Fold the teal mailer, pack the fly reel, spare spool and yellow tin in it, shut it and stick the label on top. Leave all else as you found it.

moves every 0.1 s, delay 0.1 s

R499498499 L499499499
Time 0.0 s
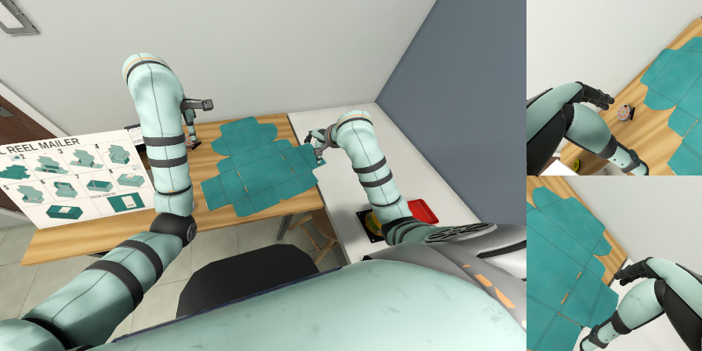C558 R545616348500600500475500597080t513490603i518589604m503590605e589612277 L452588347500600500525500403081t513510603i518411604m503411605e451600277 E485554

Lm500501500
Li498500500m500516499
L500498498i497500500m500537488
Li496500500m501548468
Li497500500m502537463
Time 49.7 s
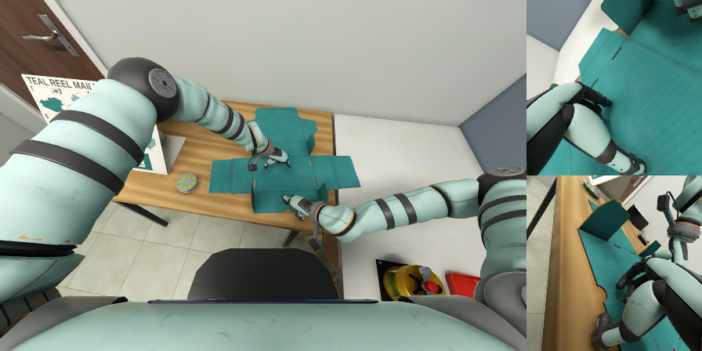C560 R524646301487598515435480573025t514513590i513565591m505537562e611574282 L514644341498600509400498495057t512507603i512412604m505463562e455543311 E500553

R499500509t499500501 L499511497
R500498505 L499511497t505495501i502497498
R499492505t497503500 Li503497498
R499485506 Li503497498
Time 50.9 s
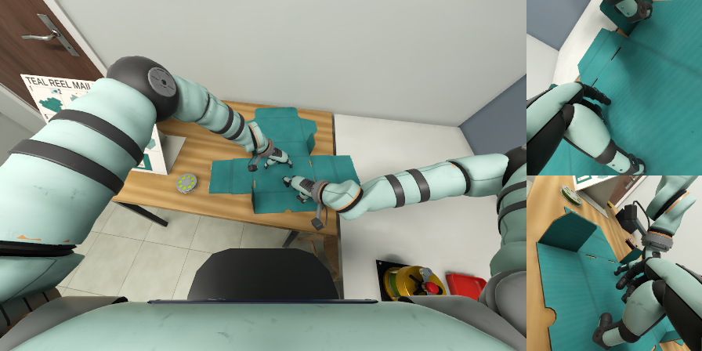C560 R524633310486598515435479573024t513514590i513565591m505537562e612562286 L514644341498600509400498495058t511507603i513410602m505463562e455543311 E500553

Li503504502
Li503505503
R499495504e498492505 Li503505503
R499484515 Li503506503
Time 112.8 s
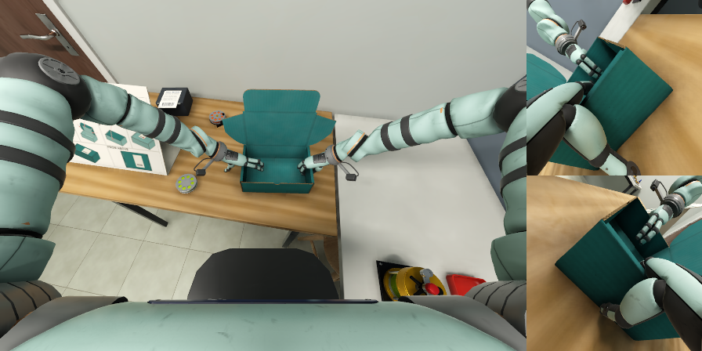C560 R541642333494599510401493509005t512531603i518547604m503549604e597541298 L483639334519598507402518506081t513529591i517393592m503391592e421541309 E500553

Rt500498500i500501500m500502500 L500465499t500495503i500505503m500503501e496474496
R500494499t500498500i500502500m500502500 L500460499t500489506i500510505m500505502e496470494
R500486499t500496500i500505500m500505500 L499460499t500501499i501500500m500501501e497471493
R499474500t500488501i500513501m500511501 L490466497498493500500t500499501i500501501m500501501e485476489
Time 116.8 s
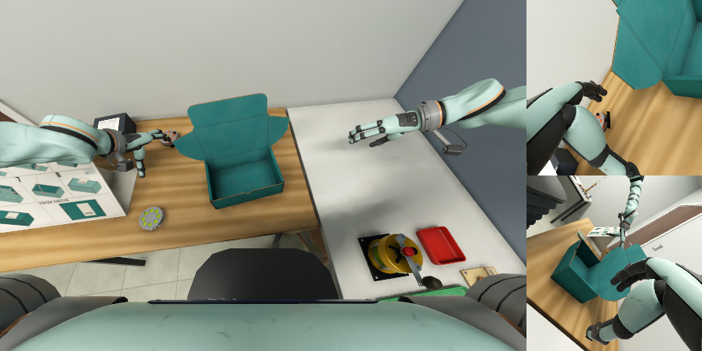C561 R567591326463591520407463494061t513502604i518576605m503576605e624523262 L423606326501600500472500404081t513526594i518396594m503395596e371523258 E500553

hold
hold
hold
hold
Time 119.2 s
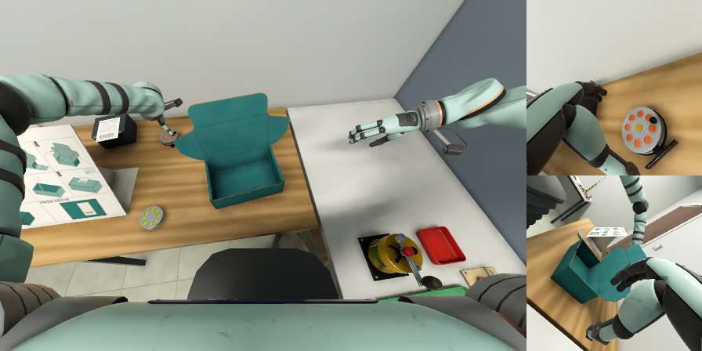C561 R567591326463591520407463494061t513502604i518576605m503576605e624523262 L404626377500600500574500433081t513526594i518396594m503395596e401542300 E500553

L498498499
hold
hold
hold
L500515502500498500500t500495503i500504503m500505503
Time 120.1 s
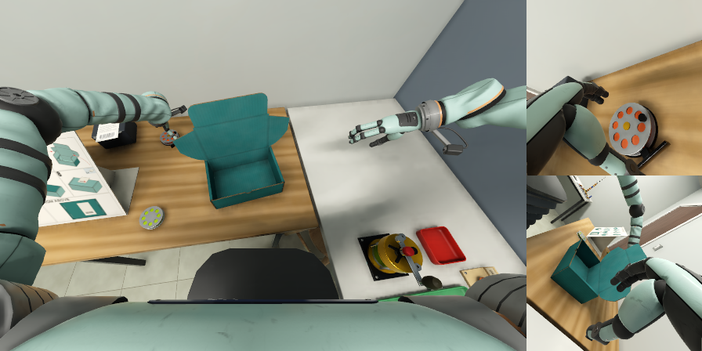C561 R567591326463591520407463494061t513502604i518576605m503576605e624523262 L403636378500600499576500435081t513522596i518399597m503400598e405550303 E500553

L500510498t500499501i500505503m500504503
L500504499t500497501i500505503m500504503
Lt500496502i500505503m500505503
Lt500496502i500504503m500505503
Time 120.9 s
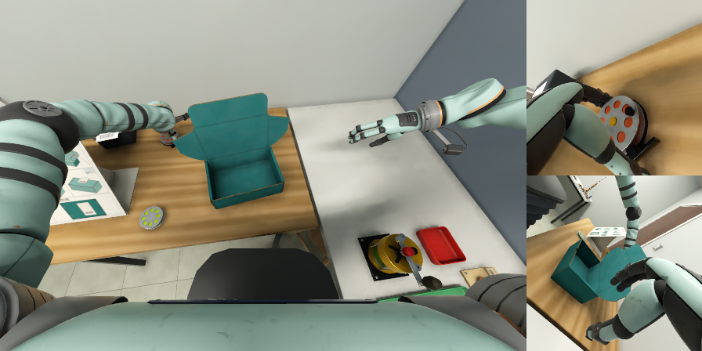C561 R567591326463591520407463494061t513502604i518576605m503576605e624523262 L403643378500600500576500435081t513516600i518409603m503410605e407555303 E500553

Lt500495503m500505500
Lt500494502m500505500
Lt500494502m500505500
Lt500498501i501500500m500501500
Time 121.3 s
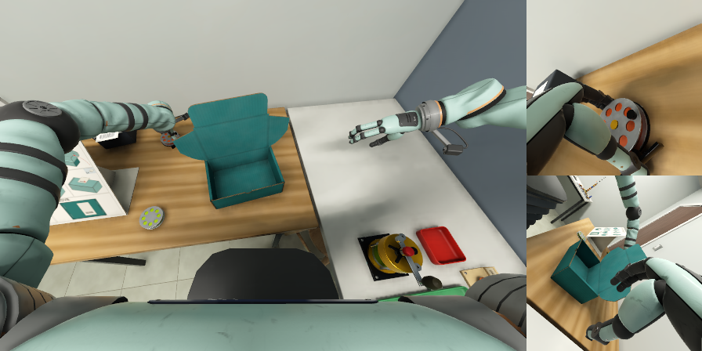C561 R567591326463591520407463494061t513502604i518576605m503576605e624523262 L403642378500600500576500435081t512512603i518412605m504415605e407555303 E500553

L500499499t500491503i500506502m500503501
Lt500484504i500511503m500505501
Lt501478504i499513503m500508500
hold
L500496499t501478504m500508500
L500491499
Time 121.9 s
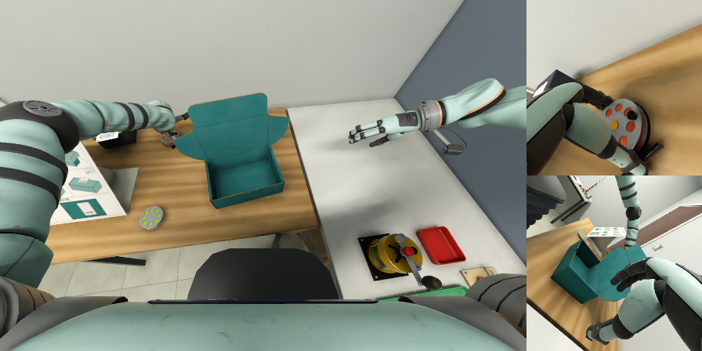C561 R567591326463591520407463494061t513502604i518576605m503576605e624523262 L403642378500600500576500435081t512510603i518415606m503417605e407555303 E500553

L499482499e498487500
L499474498e496481500
L500468498
L500468498
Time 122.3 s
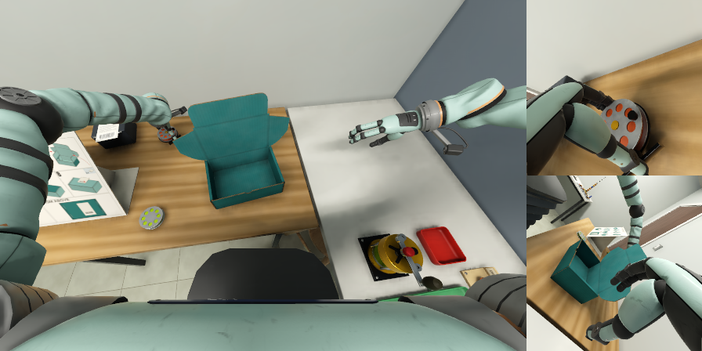C561 R567591326463591520407463494061t513502604i518576605m503576605e624523261 L403634378500600500576500435081t513510603i518416606m503417605e405549302 E500553

L500479499
hold
hold
hold
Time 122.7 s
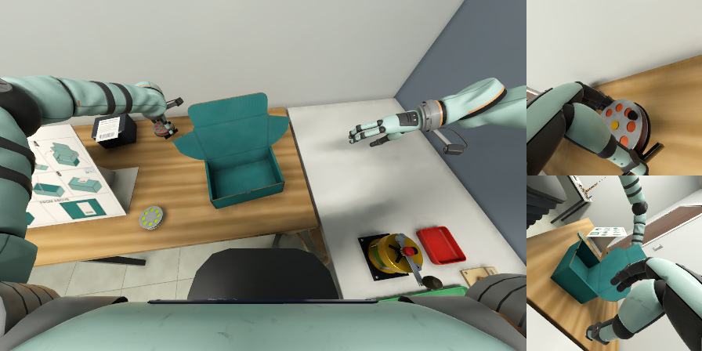C561 R567591326463591520407463494061t513502604i518576605m503576605e624523262 L403627378500600500576500435081t513510603i518416606m503417605e403544301 E500553

L502493479500504500500
L503489458500509500500
L501491444500516500500
L498497436500521500500e460480460
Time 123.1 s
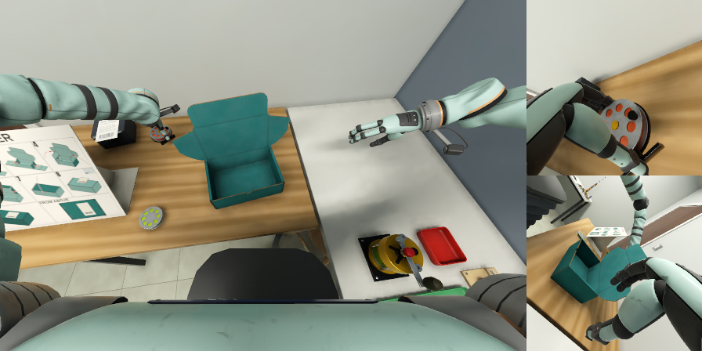C561 R566591326463591520407463494061t513502604i518576605m503576605e624523261 L404625367499600500569501428081t513510604i518416606m503417605e396538296 E500553

L498500433499524499500
L500501433499527499500
L506501434499531499500
L513498436499533499500
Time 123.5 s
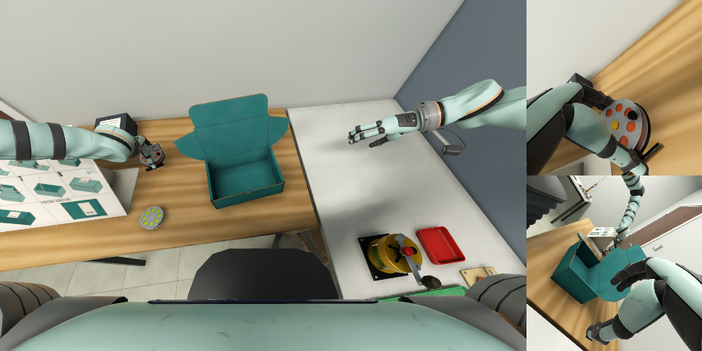C560 R567592326463591520407463494061t513502604i518576605m503576605e624523262 L403626339499600501537501407081t513510604i518416606m503417605e378532277 E500553

L526493442499534500500
L540490451499534500500t499479504m501507500
L552488466499531499500
L560487480499525499500
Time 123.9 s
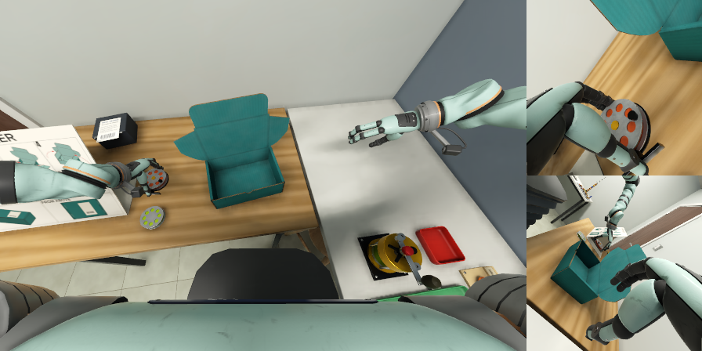C560 R567591327463591520407463494061t513502604i518576605m503576605e624523263 L417623316499600501487500401081t512510603i518416606m503417605e370530259 E500553

L564488492499519499500t501483502i500510501m500506500
L565489500500514499500t501491500i500506499m500504499
L563491505500508500500t501515497i501488497m500502500e529503556
L539494503t500514497i501490497m500505500e524501539
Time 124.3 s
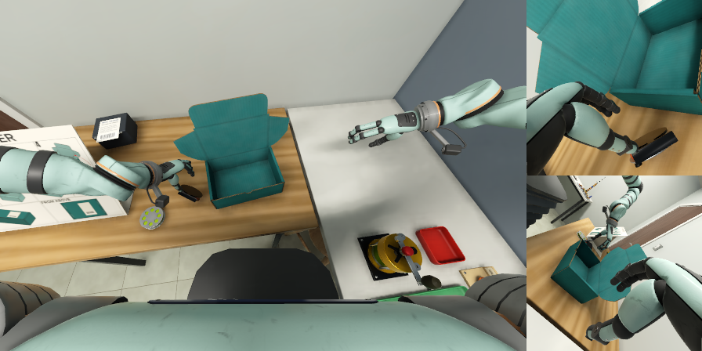C560 R567592327463591520407463494061t513502604i518576605m503576605e624523263 L444618313500600500462500407046t513486607i517430608m504426605e375532271 E500553

L513497500500500499500i501494498m500505500
Lt500503498i500501499
Lt500498499i500504500m500505500
Lt500496500i500505500m500505500
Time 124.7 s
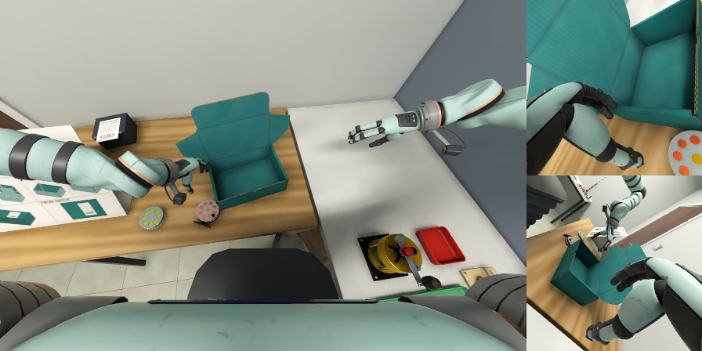C560 R567591326463591520407463494061t513502604i518576605m503576605e624523262 L451617314500600500461500408061t513500604i518422605m504431605e381532281 E500553

Lt500494500i500505500m500505500
Lt500494500i500505500m500505500
Lt500495500i500505500m500505500
Lt500495500i500505500m500505500
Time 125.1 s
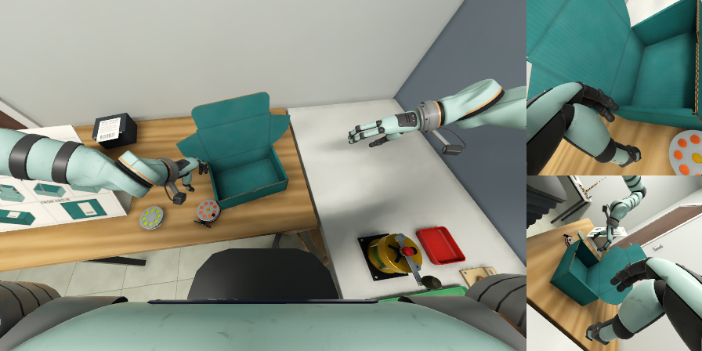C560 R567592326463591520407463494061t513502604i518576605m503576605e624523262 L451618314500600500461500408049t513494604i518428605m504437605e380532281 E500553

Lt500495500i500505500m500505500
Lt500495500i500505500m500505500
Lt500495500i500505500m500505500
Lt500495500i500505500m500505500
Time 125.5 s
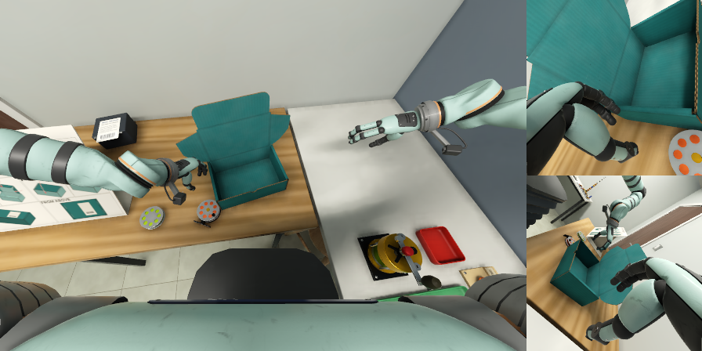C560 R567591327463591520407463494061t513502604i518576605m503576605e624523262 L451618314500600500461500408038t513489604i518434605m504443605e381532281 E500553

Lt500495500i500505500m500505500
Lt500495500i500505500m500505500
Lt500496500i500505500m500505500
Lt500496500i500505500m500505500
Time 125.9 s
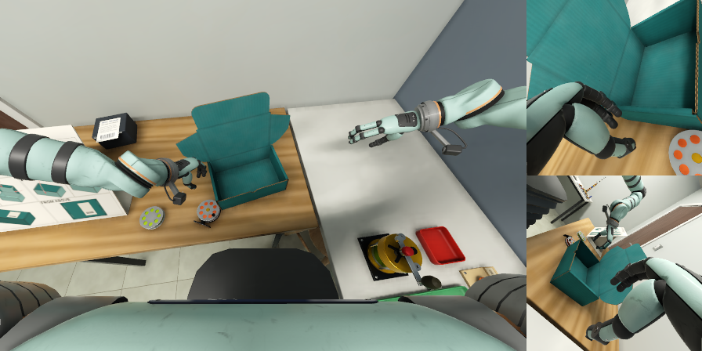C560 R567591326463591520407463494061t513502604i518576605m503576605e624523262 L451618314500600500461500408026t513483604i518440605m504449605e380532281 E500553

Lt500495500i500505500m500505500
Lt500495500i500505500m500505500
Lt500495500i500505500m499505500
Lt500495500i500505500m500505500
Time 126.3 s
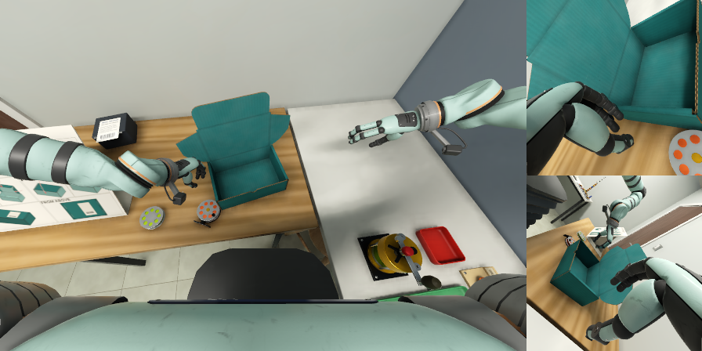C560 R567591326463591520407463494061t513502604i518576605m503576605e624523262 L451618314500600500461500408016t513478604i518445605m504454605e381532281 E500553

Lt500495500i500505500m500503500
Lt500495500i500506500
Lt500495500i500506500
Lt500495500i500506500
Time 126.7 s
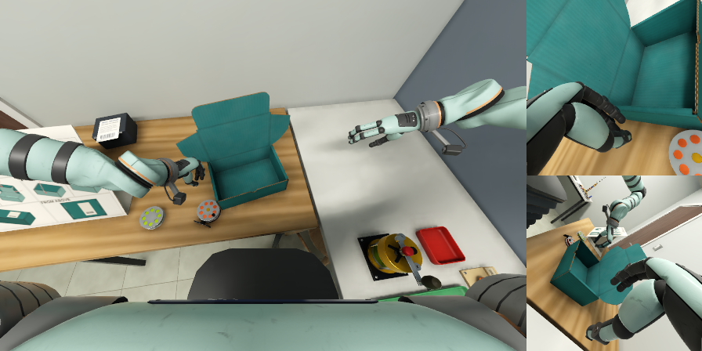C560 R567591326463591520407463494061t513502604i518576605m503576605e624523262 L451618314500600500461500408005t513473605i518451606m504458605e381532281 E500553

L500499499500501500500t500499500i500502500m500494500
L501504494500509500500t500506500i500491500m500489500
L502511489500519500500t499512500i500486500m500485500
L502512488500528500500t500516500i500484500m500485500
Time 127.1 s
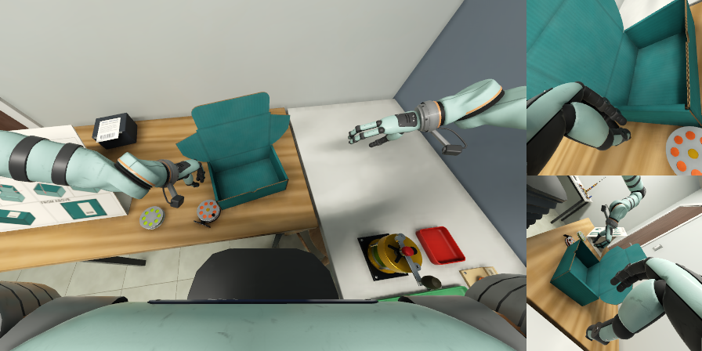C560 R567592326463591520407463494061t513502604i518576605m503576605e624523262 L451619312500600500452500412009t513473605i518451606m504451605e380532280 E500553

L502510488500534500500t500518500i500480500m500484500e502491500
L502507489500537500500t500519500i500479500m500483501
L502505489500538500500t500519500i500479499m500479500
L503503489499537500500t500517500i500481499m500479501
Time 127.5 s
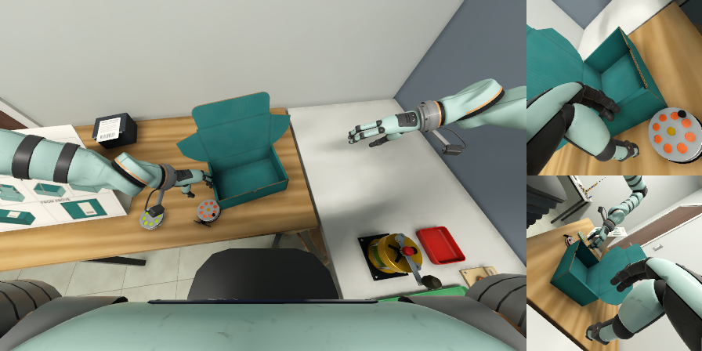C560 R567591326463591520407463494061t513502604i518576605m503576605e624523263 L452624307500600500415500448051t513493605i518428606m504432606e381530280 E500553

L503502490499537500500t500517497i500479495m500481498
L502501490500537500500t500517494i500476490m500480494
L502500489500538500500t498515493i500485492m500485493e533485523
L502499489499538501500i500493495m500488494e529492520
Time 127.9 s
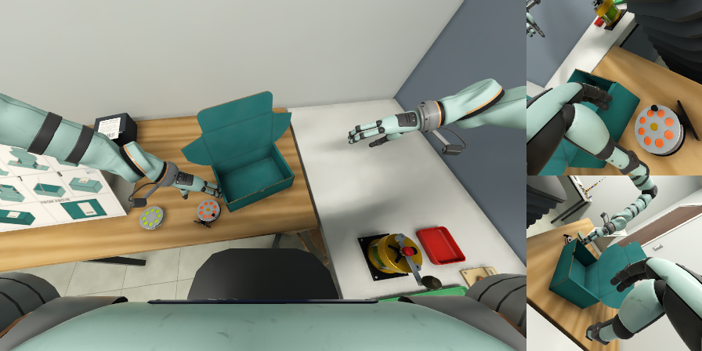C560 R567591326463591520407463494061t513502604i518576605m503576605e624523262 L453625303501600501400501502081t513514602i518402600m504408603e393520289 E500553

L502498489499537501500t500506496i500500499m500491494
L502500490500530500500m500496498
L502503492500521500500m500499500e512505510
L501502495500511500500e504506505
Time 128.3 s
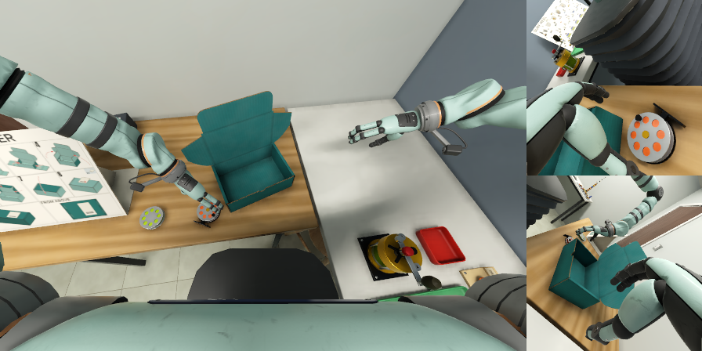C560 R566592326463591520407463494061t513502604i518576605m503576605e624523262 L454626299500600500414500550081t512521597i518400597m504398597e403518296 E500553

L500500497m500502501e502502502
Le501501501
hold
L499500499t500499501i500501501m500502501
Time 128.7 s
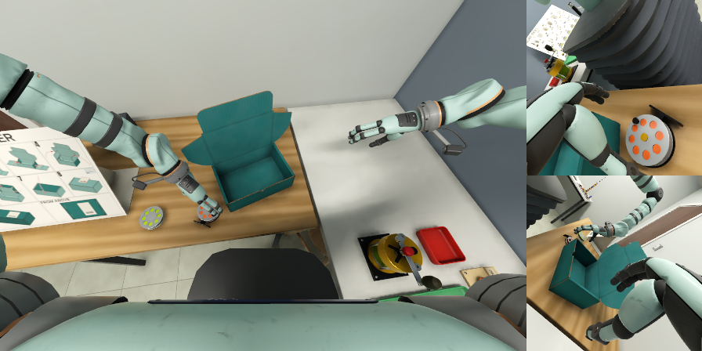C560 R567591326463591520407463494061t513502604i518576605m503576605e624523262 L454626298500600500417500555081t513522597i518400597m504399599e405519297 E500553

L497512499500495501500t500495503i500505503m500505503e492515501
L495526499500490501500
L495530499500492500500i500505503m500504503
L497527498i500504503m500504503
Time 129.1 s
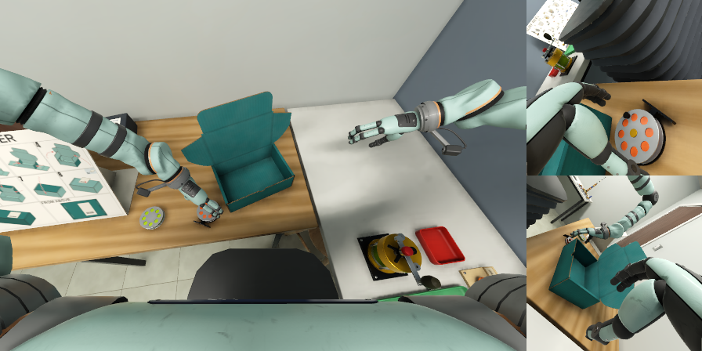C560 R567592327463591520407463494061t513502604i518576605m503576605e624523262 L453635298499600499412500548081t512518599i518404600m504404601e402525298 E500553

L499520499t500499501i500504503m500504503
L500512499t500499501i500505503m500505503
L500505499t500498501i500507503m500506502
L500501499t500496502i500507503m500506501
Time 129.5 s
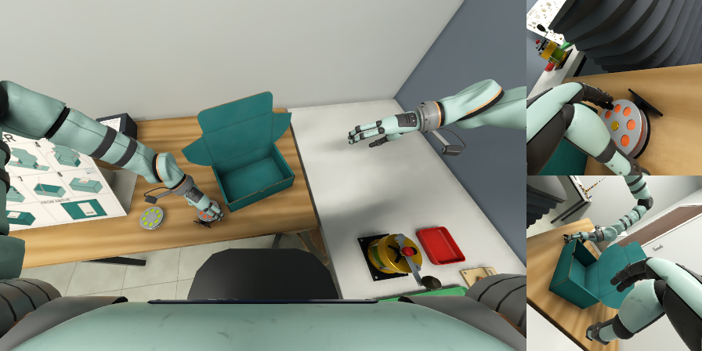C560 R567592326463591520407463494061t513502604i518576605m503576605e624523262 L453643298500600499412500547081t512516600i518408603m504408605e401534300 E500553

Lt500494503m500506501
Li500504501m500505500
Lt500495502i500499500m500505500
Lt500495501
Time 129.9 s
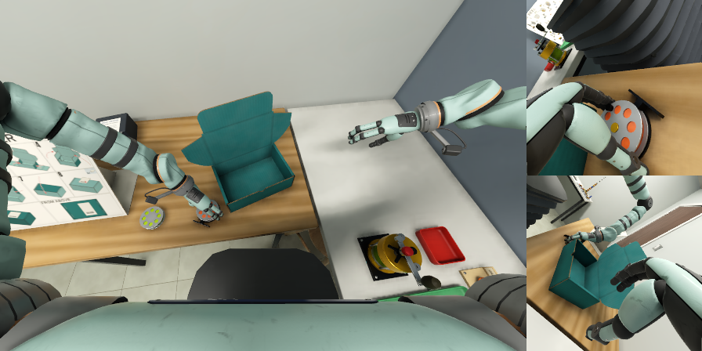C560 R567592326463591520407463494061t513502604i518576605m503576605e624523262 L453643298500600500412500547081t512511603i518416606m504415605e401535300 E500553

Lt500496501m500505500
Lm500505500
Lt500494501m500505500
Lt500494501m500501500
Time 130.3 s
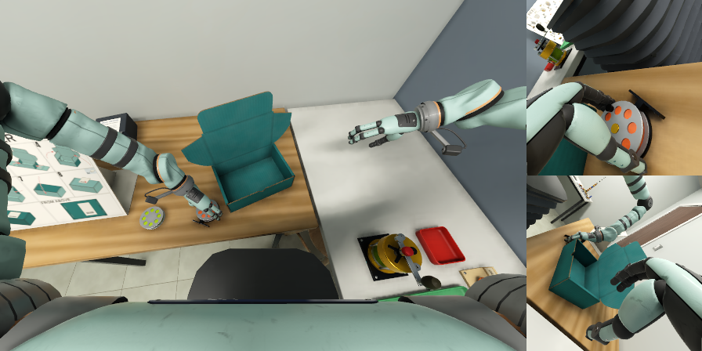C560 R567592326463591520407463494061t513502604i518576605m503576605e624523262 L453643298500600500412500547077t512507604i518414605m504420605e401535300 E500553

Lt500497501i500499500
Lt500492502i500505502m500504500
Lt500485502i500510503m500508500
Lt500480502i500513503m500509500
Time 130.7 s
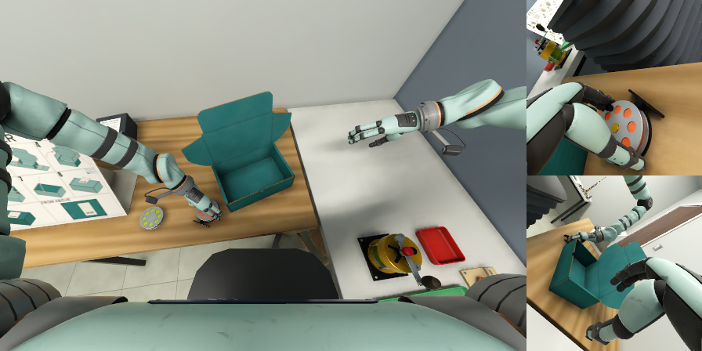C560 R567592326463591520407463494061t513502604i518576605m503576605e624523262 L453643298500600500412500547073t513503605i518416606m504420605e401535300 E500553

Lt500481501i500509502m500510499
L499496499
L499491499
L500484499t500483501
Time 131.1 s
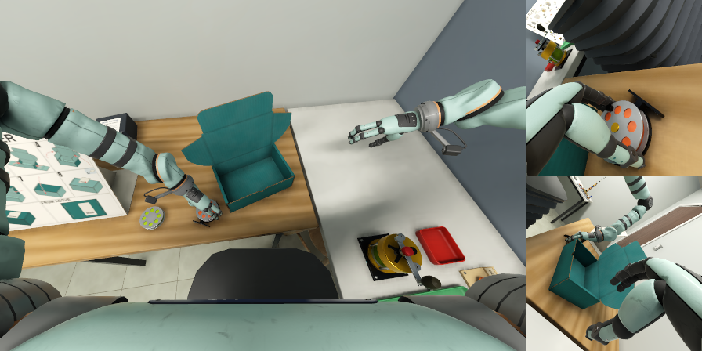C560 R567592326463591520407463494061t513502604i518576605m503576605e624523262 L453642298500600500412500547069t513502605i518418607m503421605e401534300 E500553

L500477499
L500471499
L500468499
L500477499e496485492
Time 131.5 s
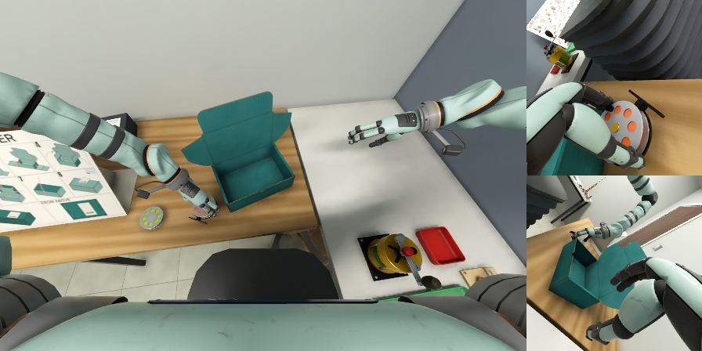C560 R567592326463591520407463494061t513502604i518576605m503576605e624523262 L453632298500600500412500547069t513502605i518419607m503421605e401526298 E500553

Le495498496
hold
L499499499
L500497499
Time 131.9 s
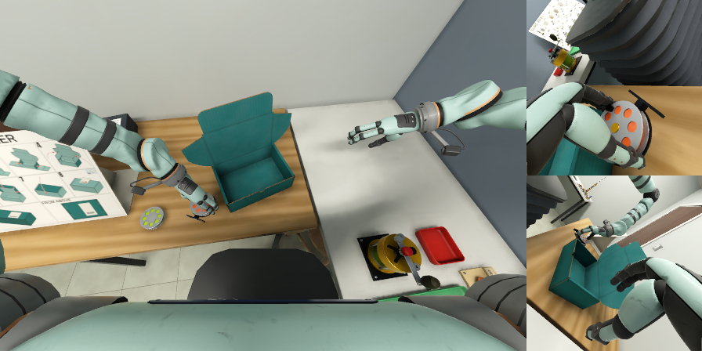C560 R567592327463591520407463494061t513502604i518576605m503576605e624523263 L453628298500600500412500547069t513502605i518419607m503421605e399522296 E500553

L503486501500497500500
L507472504500494500500
L512469508500490500500
L517473512500486500500
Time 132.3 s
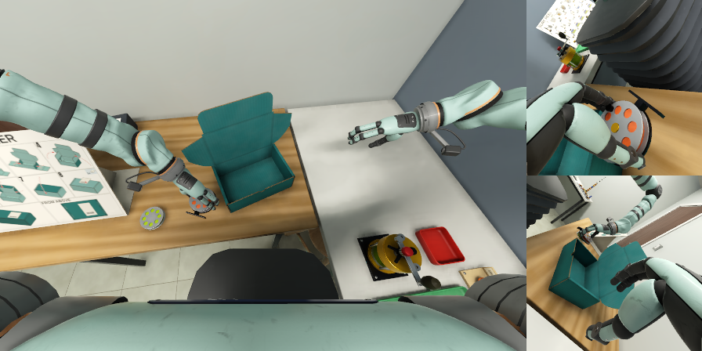C560 R567592327463591520407463494061t513502604i518576605m503576605e624523263 L455621300499600500409500541069t513502605i518419607m503421605e399518293 E500553

L520480514500484499500t499483501i499507501m501509500
L521485516501483499500
L522489516501483500500
L522491515500484500500
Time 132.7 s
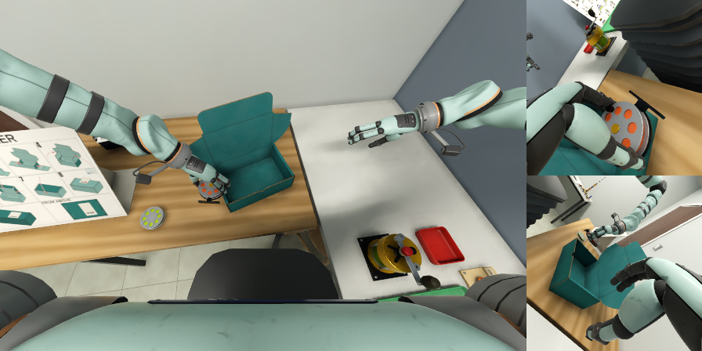C560 R567592327463591520407463494061t513502604i518576605m503576605e624523263 L464613306500600500401500517070t512503605i518419607m504422605e402511292 E500553

L522493516500484500500
L522495516501483500500
L523497516501483499500
L522498516501484499500
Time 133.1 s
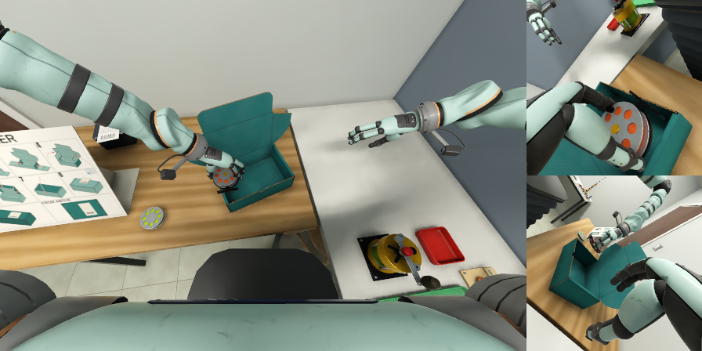C560 R567592327463591520407463494061t513502604i518576605m503576605e624523263 L475611314499600500400499492070t512503605i518419607m504422606e409509296 E500553

L522500516501484500500
L523501516501483500500
L523502516500483499500
L522504516500483499500
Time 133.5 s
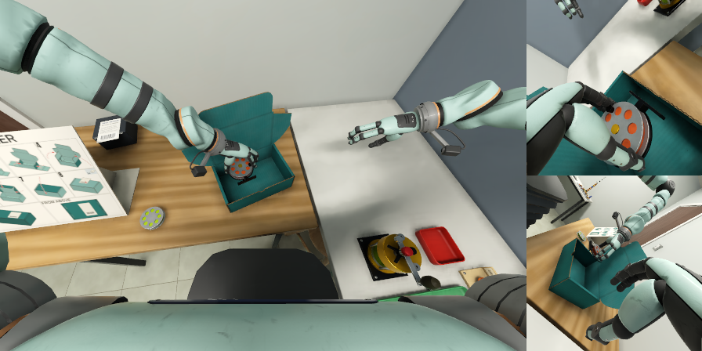C560 R566592327463591520407463494061t513502604i518576605m503576605e624523263 L485612321499600500406499467070t512503605i518419607m504422606e418510300 E500553

L521506516501484500500t501480502i499505501
L521508516501484500500
L520514514501485500500
L517520512501488500500
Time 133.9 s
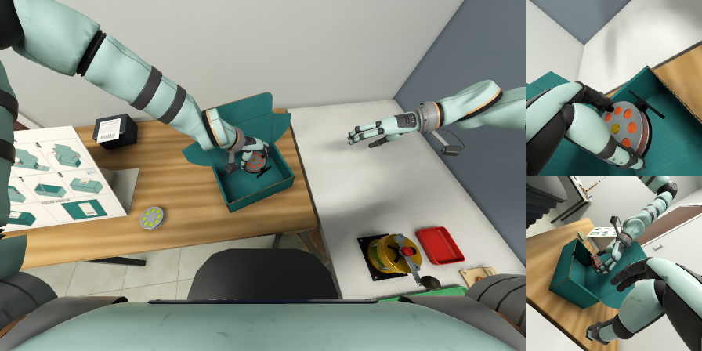C560 R566592327463591520407463494061t513502604i518576605m503576605e623523263 L495615329499600499417499444070t512503605i517419607m504421606e429513304 E500553

L510527507501492499500e513529511
L503533502e504535511
L499534499e500538510
L498531498e498534507
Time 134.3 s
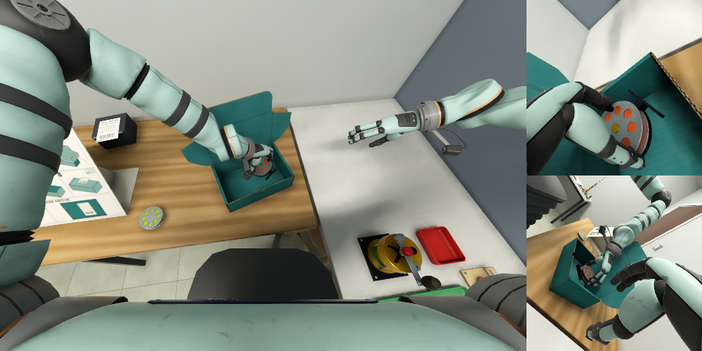C560 R566591326463591520407463494061t513502604i518576605m503576605e623523262 L499628331500600500423500436070t512502605i517419607m504421606e435525308 E500553

L498526499e500530505
L499519499e501523503
L500514498e501518502
L499508499e501512501
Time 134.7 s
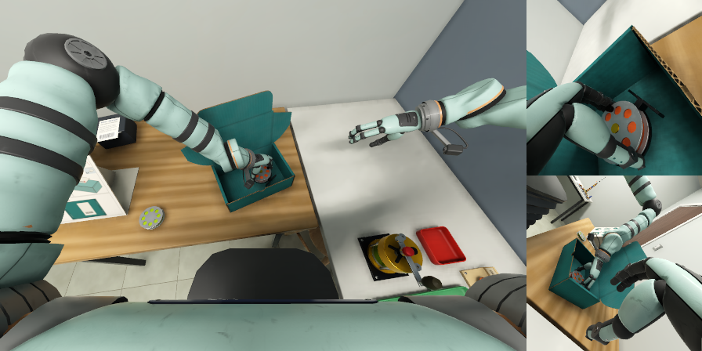C561 R566591326463591520407463494061t513502604i518576605m503576605e624523262 L499639331500600500423500436070t512502605i517419607m504421606e435537311 E500553

L499505499e500507500
L499502499e501505500
L499500499e500503500
Lt500482501i500506501
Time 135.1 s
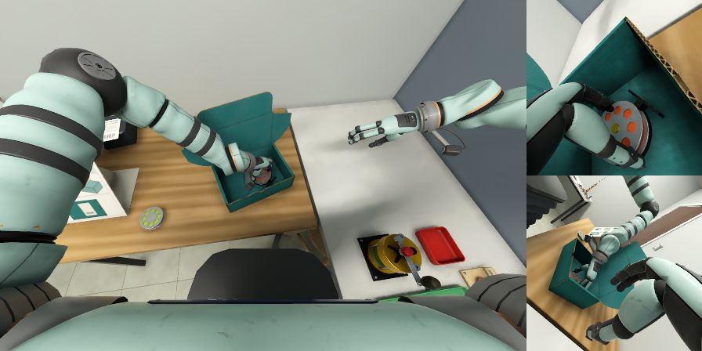C560 R566592326463591520407463494061t513502604i518576605m503576605e624523262 L499642331500600500423500437070t512502605i517419607m504421606e435541311 E500553

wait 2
Lt500489501i500504501m500505500
Lt500498500i500501500m500501500
Lt500501500i500499500m500499500
Lt500501500i500498499m500498500
Lt500501500i500497499m500497500
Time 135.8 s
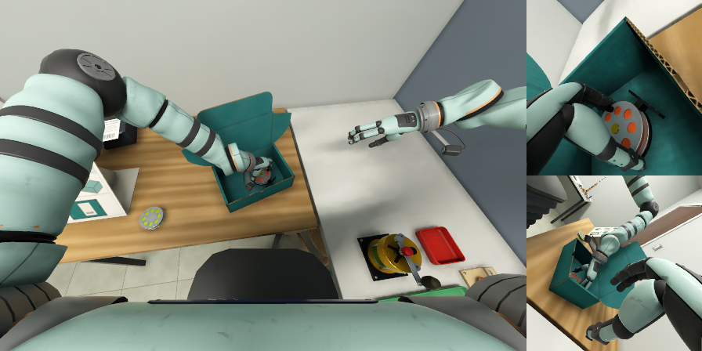C560 R566592326463591520407463494061t513502604i518576605m503576605e623523262 L499642331500600500423500437072t512504605i518418607m504421606e434541311 E500553

Lt500501500i500496499m500497500
Lt500506498i500491496m500490499
Lt501508498i500489495m500490499
L499499499t501506498i500490495
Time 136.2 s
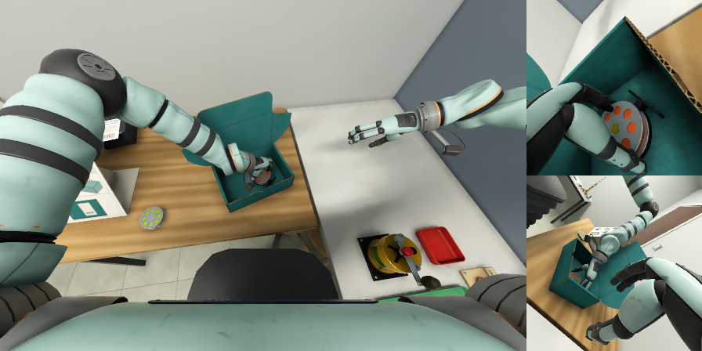C560 R566592326463591520407463494061t513502604i518576605m503576605e623523262 L499642331500600500423500437081t512508604i518414605m504414605e434541311 E500553

Li500495497
Li500498499
hold
Li500499499
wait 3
